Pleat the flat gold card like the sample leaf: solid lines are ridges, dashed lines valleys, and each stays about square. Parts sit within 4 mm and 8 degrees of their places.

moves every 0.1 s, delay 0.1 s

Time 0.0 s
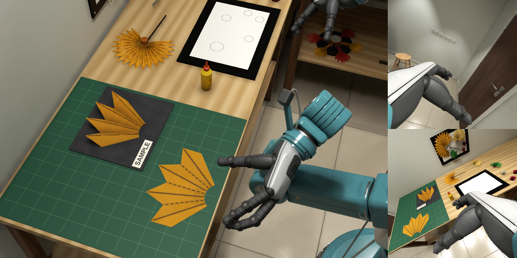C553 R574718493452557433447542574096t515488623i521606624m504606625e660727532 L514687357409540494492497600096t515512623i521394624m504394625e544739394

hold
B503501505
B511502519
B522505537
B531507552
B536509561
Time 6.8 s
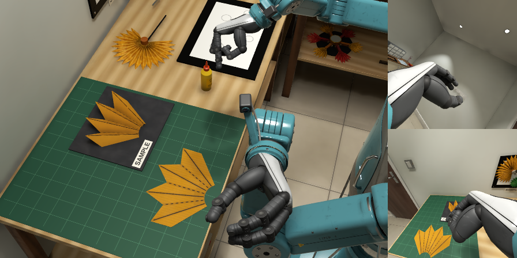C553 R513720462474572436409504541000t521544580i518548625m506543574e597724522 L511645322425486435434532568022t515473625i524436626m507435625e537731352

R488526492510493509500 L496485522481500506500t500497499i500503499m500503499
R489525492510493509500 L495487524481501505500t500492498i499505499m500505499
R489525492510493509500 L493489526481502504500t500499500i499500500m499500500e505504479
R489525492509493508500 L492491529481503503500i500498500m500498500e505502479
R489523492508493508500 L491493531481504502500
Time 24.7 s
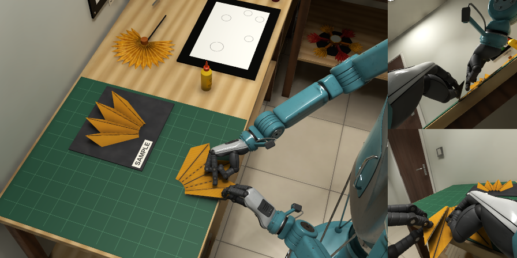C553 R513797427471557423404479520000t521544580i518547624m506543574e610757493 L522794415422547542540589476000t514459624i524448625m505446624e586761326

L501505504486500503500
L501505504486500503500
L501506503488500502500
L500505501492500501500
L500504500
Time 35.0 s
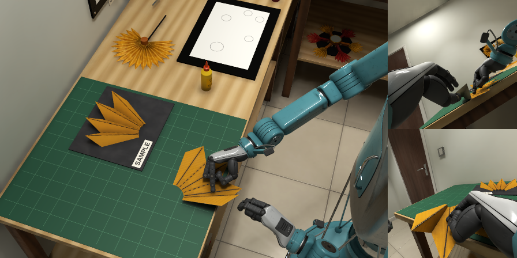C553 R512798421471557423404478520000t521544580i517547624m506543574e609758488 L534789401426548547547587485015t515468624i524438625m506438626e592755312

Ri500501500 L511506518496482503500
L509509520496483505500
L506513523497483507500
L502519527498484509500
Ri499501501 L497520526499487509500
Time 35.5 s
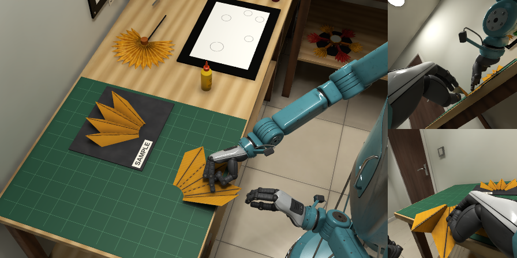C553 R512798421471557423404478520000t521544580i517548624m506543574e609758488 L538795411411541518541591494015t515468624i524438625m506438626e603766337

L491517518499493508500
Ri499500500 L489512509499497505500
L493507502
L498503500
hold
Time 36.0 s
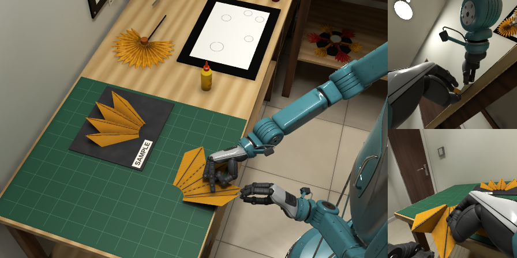C553 R512798421471557423404478520000t521544580i517548624m506543574e609758488 L535800416407534511534594496015t515468624i524438625m506438626e601768350

hold
hold
L491500502500495500500
L483500503500491500500
L479500502500492500500
Ri500499499 L479500500e487499508
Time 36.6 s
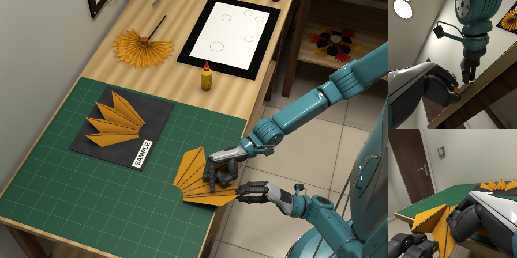C553 R511798421471557423404478520000t521544580i517547624m506543574e609758488 L529800416406534503534594499015t515468624i524438625m506438626e599768356

L481500499
L484500499
L490500499
Ri500496499 L494500500
Ri500497499 L497500500
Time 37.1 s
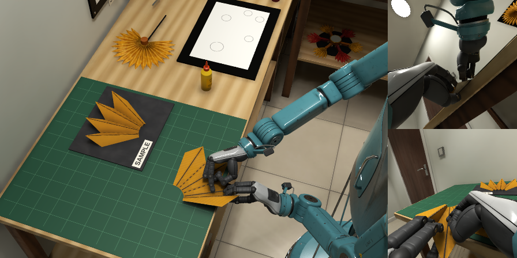C553 R511798421471557423404478520000t521544580i517548624m506543574e609758488 L522800416406534503534594499015t515468624i524438625m506438626e595767357

Ri501494498
Ri501493497
Lt500498501i500501501m500503500
Ri501493497 Lt500496501i500504501m500505500
Ri501496498 Lt500495500i500505500m500506500
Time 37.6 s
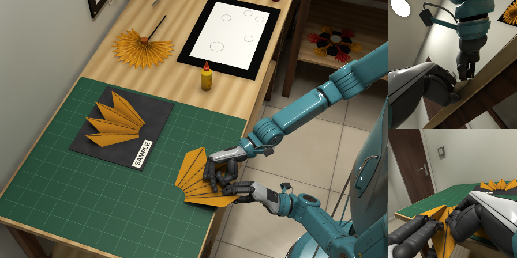C553 R512798421471557423404478520000t521544580i519540621m506543574e609758488 L522800416406534503534594499012t515467625i524439626m506441626e595767357

Lt500494500i500507500m500506500
Lt500494500i500507500m500506500
Ri500499500 Lt500495500i500506500m500505500
Lt501495498i499503498m500502498
Lt502485494i498507497m500506496
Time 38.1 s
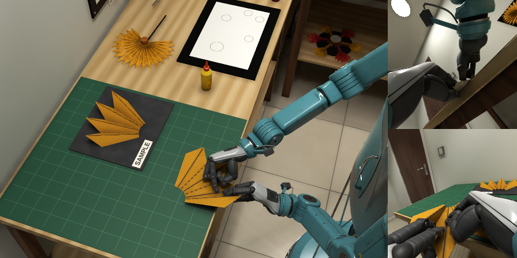C553 R512798421471557423404479520000t521544580i519538620m506543574e609758488 L522800416406534503534594499000t515462625i524447626m506447626e595767357

Ri500499499 Lt503476489i497511495m499511493
Lt503475489i497512495m499512493
Ri499500500 Lm499513493
Ri499502501
hold
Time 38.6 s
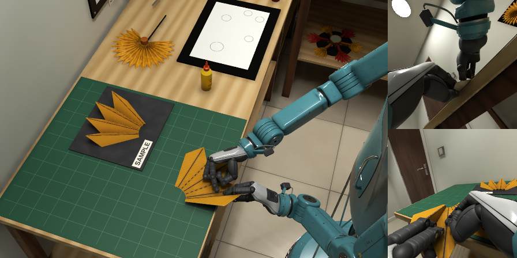C553 R512798421471557423404479520000t521544580i519538620m506543574e609758488 L522800416406533503533594499000t515459624i524448625m508447625e594767357

hold
Ri499503502 Lt501486495i499506498m498507497
Ri499504502 Lt500499500i500501500m500501500
Ri499503501 Lt500501500i500499500m500499500
Ri499503500 Lt500501500i499499500m500498500
Ri499503500 Lt500501499i500498499m500498499
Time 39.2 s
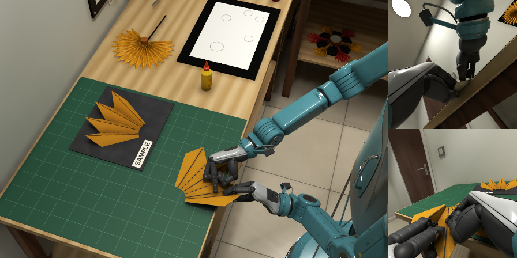C553 R512798421471557423404479520000t521543581i518542622m506543574e609758488 L522800416406534503534594499001t515462625i524446626m508445625e594767357

Ri499504501 Lt500502500i500498500m500497500
Ri498505501 Lt500507500i500491500m500493500
Ri498505501 Li500493500m499494500
Ri498506501 Lt500504500
hold
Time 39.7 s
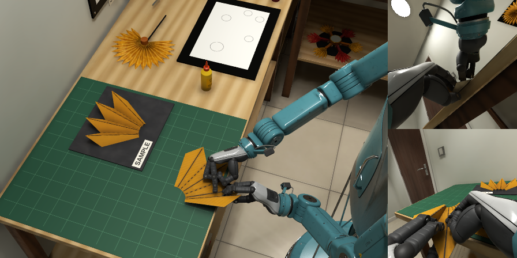C553 R512798421471557423404479520000t521543581i518543623m506543574e609758488 L522800416406534503534594499015t515468624i524438625m507438625e595767357

Ri498507502 Lm499499500
Lm499500500
Ri498507502
Ri497508502
Ri497508502 L503500500
Ri497509502 L509500500
Ri497509502 L519501499
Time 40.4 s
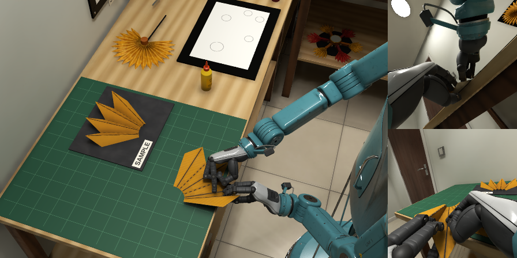C553 R512798421471557423404479520000t521543581i518545624m506543574e609758488 L524800416406534503534594499015t515468624i524438625m506438625e596767356

Ri497510502 L528501499
Ri497510502 L527501499
Ri497510502 L515500500
Ri497511502 L504500500
hold
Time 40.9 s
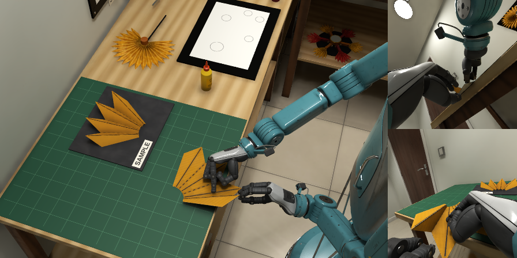C553 R512798421471557423404478520000t521544580i517548624m506543574e609758488 L533800416406534503534594499015t515468624i524438625m506438625e601768355

hold
hold
Ri497509502 L493500502500499500500
L486499504500498500500
L482499502
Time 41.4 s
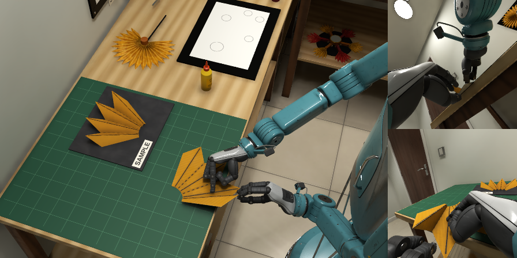C553 R512798421471557423404478520000t521544580i517551625m506543574e609758488 L531800416406534501534594500015t515468624i524438625m506438625e600768356

Ri497506501 L480500500
Ri498505501 L482500498
L484500499e489499500
Ri498504501 L489500499e491500500
L493500499
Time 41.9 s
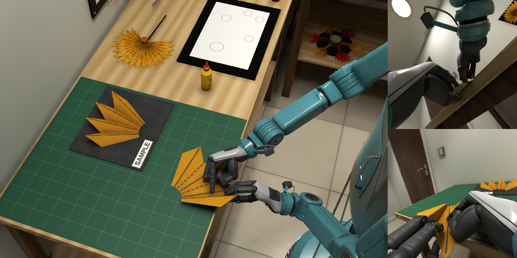C553 R512798421471557423404478520000t521544580i517551625m506543574e609758488 L522799416406534501534594500015t515468624i524438625m506438625e595767357

Ri498503501
hold
hold
Ri499500500 Lt500495500i500505500m500504500
Ri499499500
Ri498502500 Lt500495500i500505500m500504500
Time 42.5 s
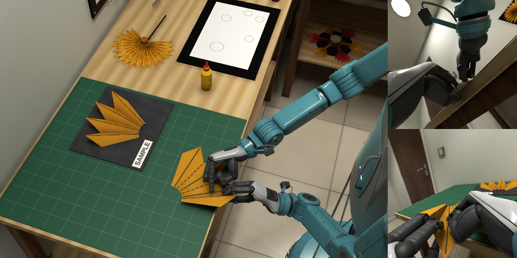C553 R512798421471557423404478520000t521544580i517551625m506543574e609758488 L522799416406534501534594500011t515466624i524441625m506440625e595767357

Ri499501500 Lt500495500i500505500m500504500
Ri498503501 Li500505500m500504500
Ri498503501 Lt500501500i500506500m500505500
Li500504500m500505500
Ri499500500 Lt501494498i499503499m500501499
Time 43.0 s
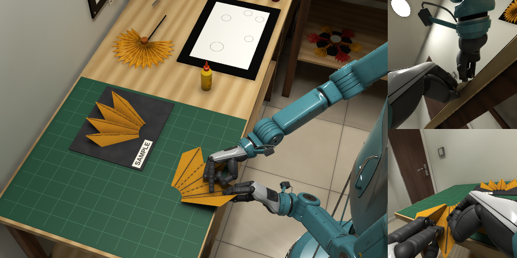C553 R512798421471557423404478520000t521544580i517551626m506543574e609758488 L522799416406534501534594500001t515463625i524448626m506446625e595767357

Ri499499499 Lt502482494i498506497m500504497
Ri499498499 Lt503474490i497509495m499508495
Lt503474489i497511494m499510494
Ri500497499 Li497512495
Lm499511494
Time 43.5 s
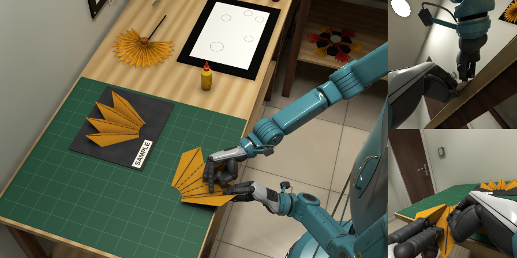C553 R511798421471557423404478520000t521544580i517550625m506543574e609758488 L522799416406534501534594500000t515459624i524449625m507447624e595767357

Ri500497499 Lt503476489
Ri500496498
R501504500
R501498500
R502493500i500495498 L499501500
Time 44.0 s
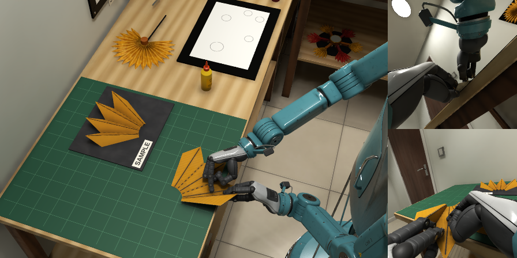C553 R511798421471557423404478520000t521544580i517549624m506543574e609758488 L522799416406534501534594500000t515460624i525449625m507447624e595767357

R501492500i500497499 L500501495500504499500
Ri500500501 L500501488500510499500
R500499500 L500501483500514500500
R501500500i500501501 L499501481500516500500
Ri500501500 L498501480500517500500
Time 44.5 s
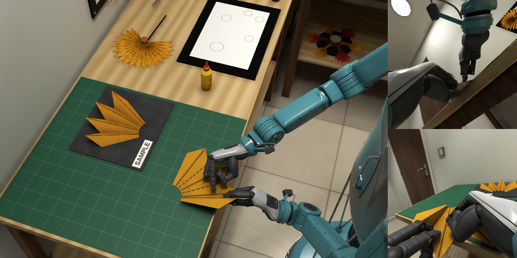C553 R512796421471557423404479520000t521544580i517547624m506543574e610759488 L522799411407534514533594495000t515459624i525449625m507447624e593767343

L497501480499518499500
R500500500 L494500480499518499500
Ri500502501 L492500481500517500500
Ri500502501 L492501483500515500500
L492501486500513500500
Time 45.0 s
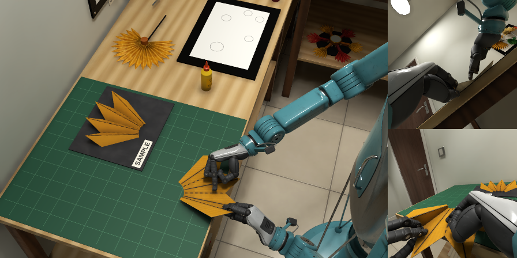C553 R512796421471557423404479520000t521544580i518546624m506543574e610759488 L520799403415534540531594486000t515459624i525449625m507447624e587761327

Ri499501500 L493501490500510500500e483489486
L495501493500507500500e487491491
L497500496500504499500
hold
hold
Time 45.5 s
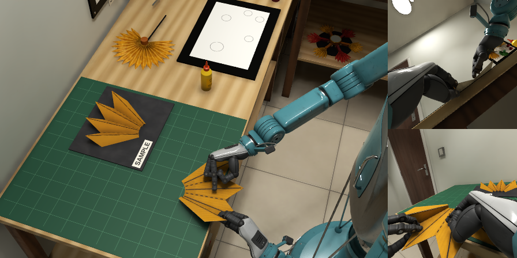C553 R512796421471557423404479520000t521544580i518546624m506543574e610759488 L517799399422534553528594481000t515459624i525449625m507447624e580757321

Ri500502501
hold
R500502500
R499506501
R498508502
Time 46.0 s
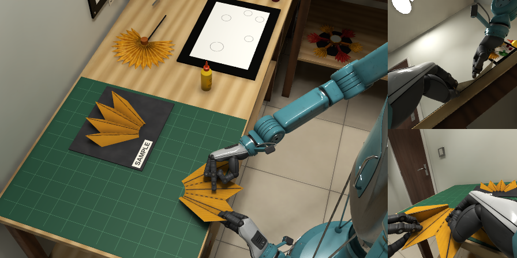C553 R512797422471557423404479520000t521544580i518547624m506543574e610759488 L517799399422534553528594481000t515459624i525449625m507447624e580757321

R499507501
R500505500 L500500501502500498500t504476489i495512494m498510495
L500499501507500494500
Ri499501500 L499496501508499491500
L500492502506498490500
